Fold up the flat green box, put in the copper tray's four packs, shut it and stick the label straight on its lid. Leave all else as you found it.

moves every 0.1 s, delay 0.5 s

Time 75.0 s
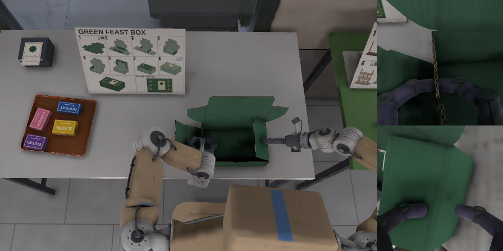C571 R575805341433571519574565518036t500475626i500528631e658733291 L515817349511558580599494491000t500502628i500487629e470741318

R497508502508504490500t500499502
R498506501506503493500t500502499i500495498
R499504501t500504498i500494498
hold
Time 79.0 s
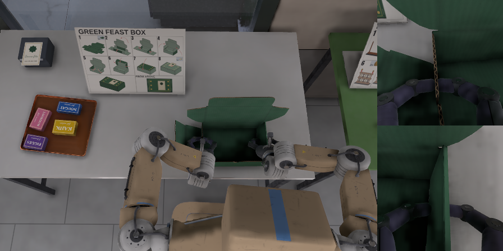C571 R576817347502574567600498499015t500481630i500512630e626749305 L515817349511558580599494491000t500502628i500487628e470742318

Rt500519489i500477485
hold
R501499500
Rt500518488i500477484
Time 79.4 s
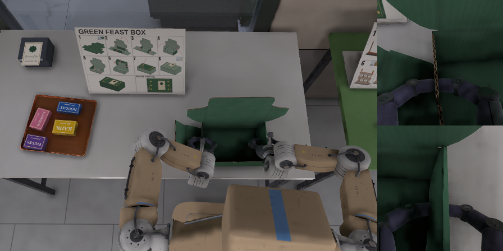C571 R576817347503574567600498499014t500481630i500512630e626749305 L515817349511558580599494491000t500502628i500487628e470742318

hold
R501500500499500500500t500516489i500478485 Lt500487491i500522487
R501503500499498502500t500514491i500481488 L501504495499499499500t500489493i500519490
R501505500500497503500t500512492i500484490 L501502495498499499500t500491494i500516492
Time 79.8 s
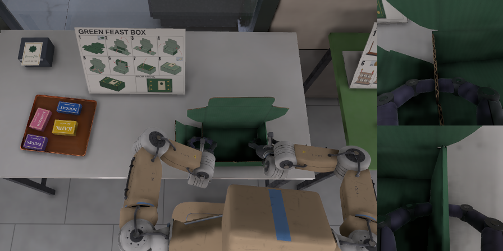C571 R576817347503574567600498499013t500482630i500511630e626749305 L515817349511558580599494491000t500502628i500487628e470741318

R501506500500498503500t500511494i500486493 L501501495498500499500t500492495i500514493
R500508499500499501500t500510495i500488495 L500500495498500499500i500513493
R499508499501499500500t500508497i500489496 L500500495t500493496i500513494
R499507498503500500500i500490497 Lt500494496i500512494
R499507498505500500500t500505498i500489495
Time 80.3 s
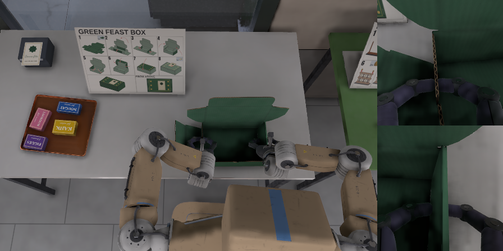C571 R576818347500574567600500500012t500483630i500511629e630747304 L515817349510559580599494492000t500502628i500487629e470742317

R499508498507500500500 L500500497i500511494
R498508497508500500500t500503499i500491496
R498508497508500499500
R497509497508500499500 Lt500495496
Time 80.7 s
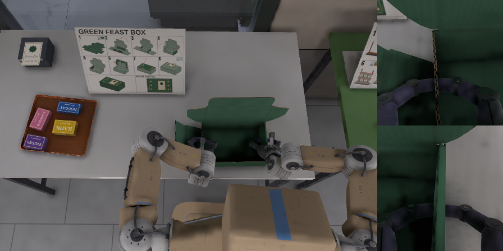C571 R576819348498573568600502502008t500486628i500510628e632746304 L515817348510561579599494492000t500502629i500487630e469742318

Rt500505498i500492497
hold
R496508497
R495507497506500499500
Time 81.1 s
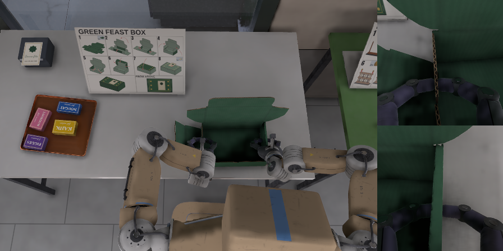C571 R577819348497571571600502502005t500486628i500508628e633745304 L515817348510561579599493492000t500502629i500487630e469742318

R495504498500500499500e494508499
R497500500494500498500e496514496
R497498500490500498500 L501500497
R497497500488500499500
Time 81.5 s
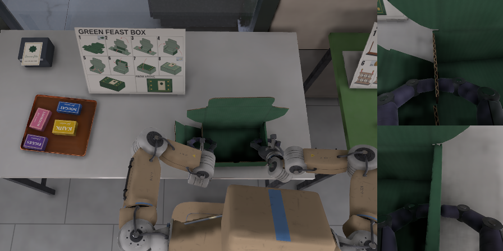C571 R577819348497571571600503502005t500485628i500507628e634744304 L515817348510561579599493492000t500502629i500487630e469742318

R498498499491502498500
R499498498496502497500i500491494
R499499498499502497500
R499499498500501499500t500503499i500492495
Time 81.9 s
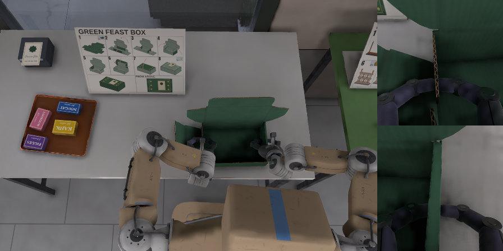C571 R577820348497577563600502502005t500486628i500507628e633748303 L515817348510561579599493492000t500503629i500487630e469742317

Ri500493496
Rt500502500i500494497
R499499499501500500500i500495497
R499500499508501498500t500501500i500496498
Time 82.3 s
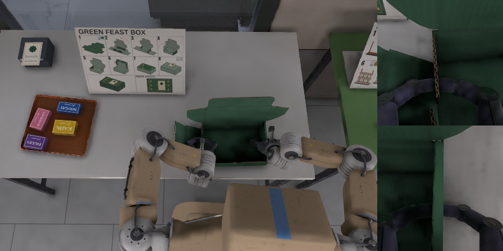C571 R577819348500584555600499500005t500487628i500508629e628747305 L515817348510561579599493492000t500503629i500487629e469742317

R499501499515502497500i500495497
R499502498514501498500t500502499i500494496
R499504498509500500500t500503499i500493496
R499506497507500500500i500492495
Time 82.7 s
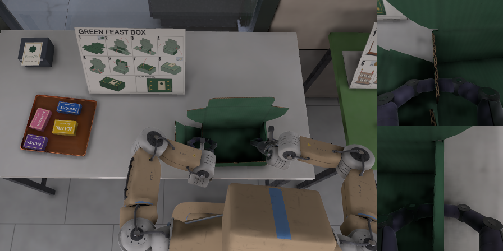C571 R577819348501584555600499500005t500486629i500508629e628747305 L515817348510561579599493492000t500503629i500487629e469742317

R499506497508500500500t500505498i500492496
R499507496509500499500t500505497i500491496
R499508496511500499500t500506497i500490496
hold
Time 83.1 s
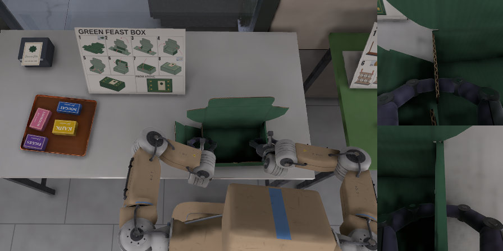C571 R577819348504574567600497498005t500486629i500508629e628750304 L515817348510561579599493492000t500503629i500487630e469742317

R501499500500500500500 L501499499
hold
R500496501508499498500
R500497500505500500500
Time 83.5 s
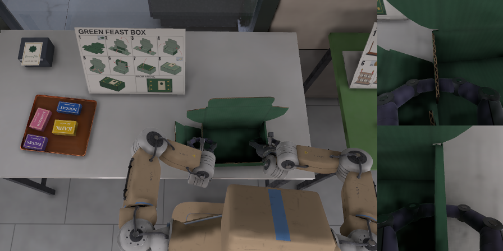C571 R577819349504572569600498497005t500487629i500508629e629751302 L515817348510561579599493492000t500503629i500487630e469742317

hold
Rt500505497i500492495
Rt500502499i500497498
Rt500499500i500501500
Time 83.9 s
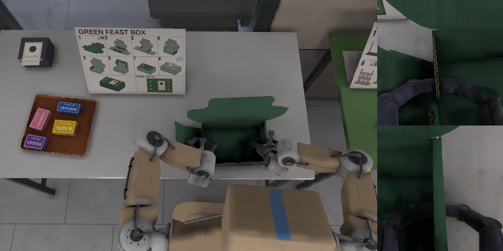C571 R577820348503577564600499496005t500487629i500508630e628751303 L515817348510561578599493492000t500503629i500487630e469742318

Rt500497500i500503500
Rt500495500i500505500
Rt500493501i500509500
hold
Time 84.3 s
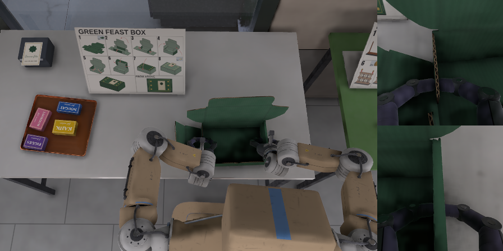C571 R577820349503576565600499496005t500486630i500508630e628750303 L515817348510561579599493492000t500503629i500487629e469742317

Rt500496500i500505500
hold
Rt500500499
hold
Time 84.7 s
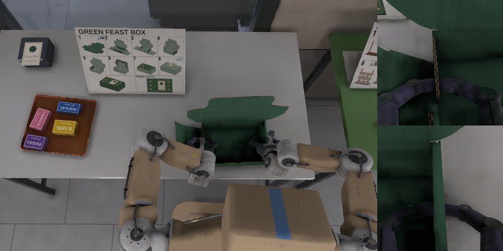C571 R577819349503575566600499496013t500482630i500512630e629750303 L515817348510561579599493492000t500503629i500487630e469742317

Rt500502500
Rt500503500
hold
Rt500503499
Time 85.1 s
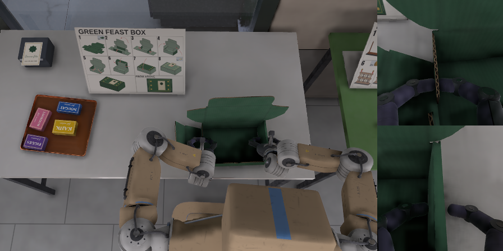C571 R577819349503575566600499496025t500477630i500518631e629750303 L515817348510561579599493492000t500503629i500487629e469742317

hold
hold
hold
R499499498499497498500t500501500i500495500
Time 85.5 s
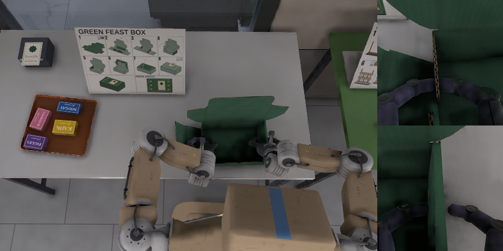C571 R577819349503575566600499496023t500478630i500518631e629750303 L515817348510561579599493492000t500503629i500487629e469742317

R498498498497494498500t500500501
R497497498496495499500t500499500i500495500
R497497498496497500500t500500499i500495500
Rt500501499i500495500
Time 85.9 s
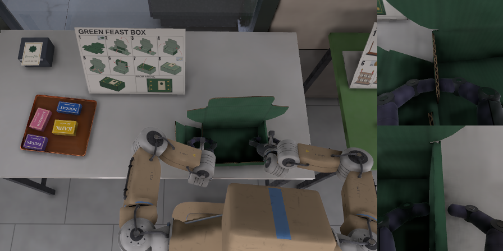C571 R577819349503575566600499496022t500479630i500518631e629750303 L515817348510561579599493492000t500503629i500487629e469742317

Rt500505499i500496498
Rt500511495i500486491
Rt500516491i500478483
Rt500515491i500477482
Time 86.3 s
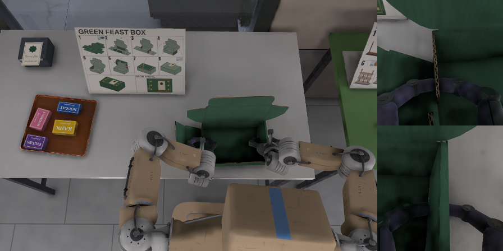C571 R576819348500579562600498503018t500478630i500513631e629748304 L515817348510561579599493492000t500503629i500487629e469742317

Rt500513494i500479486
Ri500478486
Ri500478485
Ri500477483
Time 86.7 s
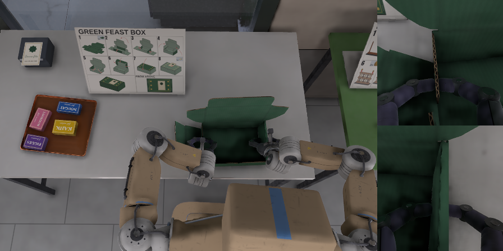C571 R577819348500579562600498503005t500486627i500508628e629747304 L515817348510561579599493492000t500503629i500487630e469742317

Rt500512492
Rt500511493i500480485
R499498499500500498500t500508495i500484489
R499498499500500495500t500506496i500486491
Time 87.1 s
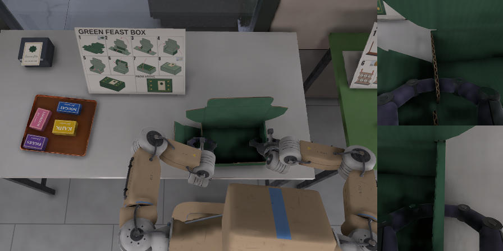C571 R576819348500579562600498503004t500487629i500508629e629747304 L515817348510561578599493492000t500503629i500487630e469742317

R498499499501500495500t500505498i500488493
R498499499501500496500t500504498i500490494
R499500499501500498500t500503498i500491494
R499500499501500499500t500502499i500491495
R499501498i500492495
R499501498501500500500
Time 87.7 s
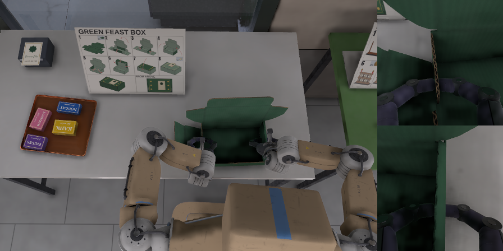C571 R576819348503579562600494503004t500487628i500508629e626748305 L515817348510561578599493492000t500503629i500487630e469742317

R499502498t500502500i500493496
R499503498
Rt500501500
hold
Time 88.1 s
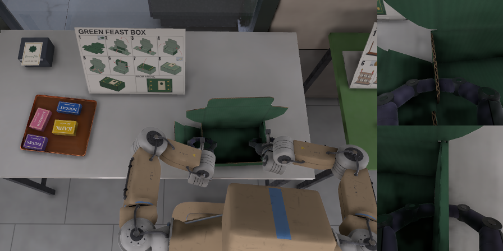C571 R577819349505578563600491503005t500486629i500508629e625749305 L515817348510561579599493492000t500503629i500487630e469742317

hold
R499502498501500498500
R499501498501500497500
R498502498
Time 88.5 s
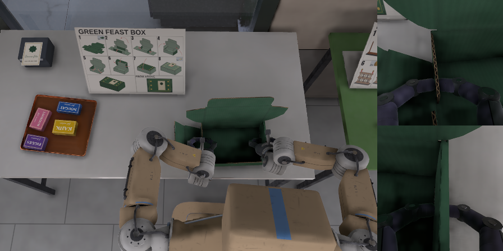C571 R577820349505577563600491502005t500486629i500508629e625749305 L515817348510561579599493492000t500503629i500487630e469742318

R498503498501500499500
R499503498502500499500i500494497
R499504498
R499504498502500499500
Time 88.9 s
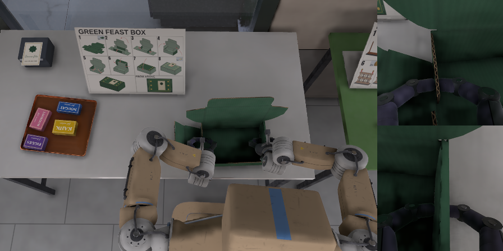C571 R577820349507577563599489503005t500486629i500508629e624749305 L515817348510561579599493492000t500503629i500487630e469742318

R499505498502500500500 L501499498
R499506498503500500500
Rt500502499i500494498
R499506497
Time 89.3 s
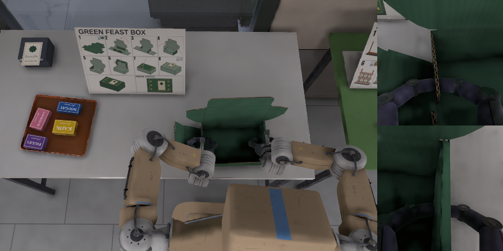C571 R577820349507577564599489503005t500486629i500508629e623749305 L515817348510561579599493492000t500503629i500487630e469742318

hold
hold
R499506498504500500500
R499507498
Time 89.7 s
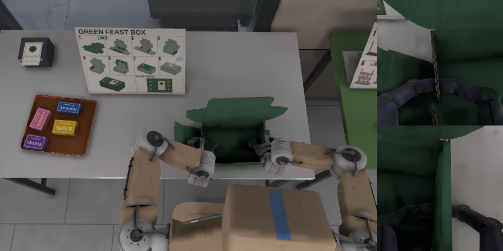C571 R577820349507577564599489503005t500486629i500508628e624749305 L515817348510561579599493492000t500503629i500487630e469741318

R499507498505500499500
R499508497
R499509497505499500500
R499509497506499500500
hold
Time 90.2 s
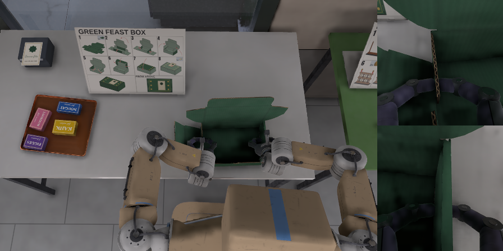C571 R576820349507577564599489503005t500486628i500508629e624749305 L515817348510561579599493492000t500503629i500487630e469741318

hold
hold
R499509497506498497500t500504498i500490495
R499509498506496495500t500505497i500488494
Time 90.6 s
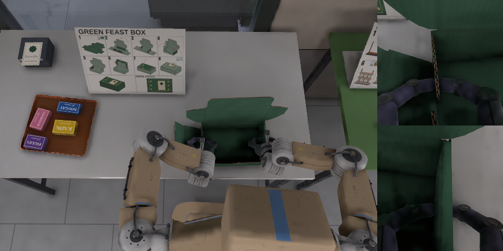C571 R576820349507576564599489503005t500486628i500508629e624749305 L515817348510561579599493492000t500503629i500487630e469741318

R499509498506495494500t500507497i500487493
R499509498506495494500e495505498
R499509498506495493500
R500509498506495493500i500486493
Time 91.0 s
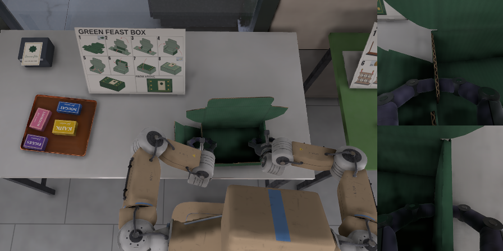C571 R576820349507576564599488504005t500486628i500508629e624750305 L515817348510561579599493492000t500503629i500487630e469741318

R500509498506495493500
R500508498506495494500
R501508498505496496500
hold
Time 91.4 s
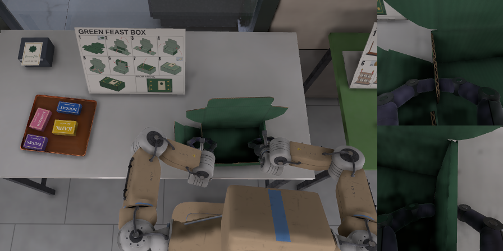C571 R576820349509576565597480510006t500486628i500509629e622750305 L515817348510561579599493492000t500503629i500487630e469741318

hold
R502502497504501504500
R502498497503504509500t500504499i500486494
R501495497500506512500i500488494
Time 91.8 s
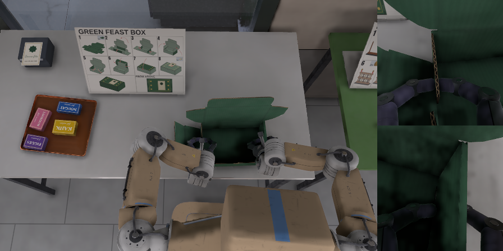C571 R576821349512574566595472514007t500487628i500511630e618751305 L515817348510561578599493492000t500503629i500487630e469741318

R501494497496507513500t500503499i500489495
R499494497497505509500i500490495
R499496498i500491495
R498499498i500492495
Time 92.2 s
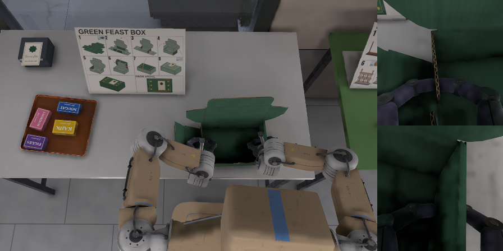C571 R576821349512575565597477510006t500487628i500510630e619751305 L515817348511561578599493492000t500503629i500487629e469741318

R499501498502499501500t500502498
R499501498
R499501498502499500500
R499502498t500502499i500492496
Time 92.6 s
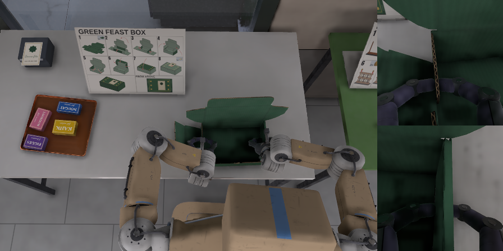C571 R577820349508579561599488502005t500487629i500509631e623750305 L515817349510561578599493492000t500503629i500487629e469742318

R499503498502500500500
R499504498503500500500
R499505497
hold
